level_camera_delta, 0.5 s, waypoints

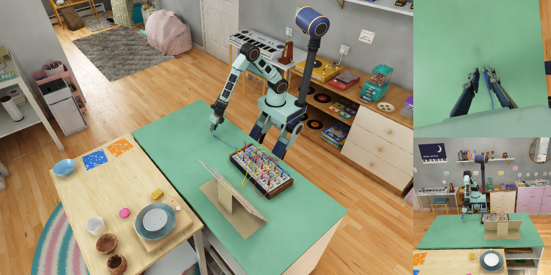R -28 1271 1439, -23 94 25, 72 -1 69, 19. Base. Camera 1342, -4 68 73, 100 6 0

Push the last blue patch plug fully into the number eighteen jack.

R507512494511501511507
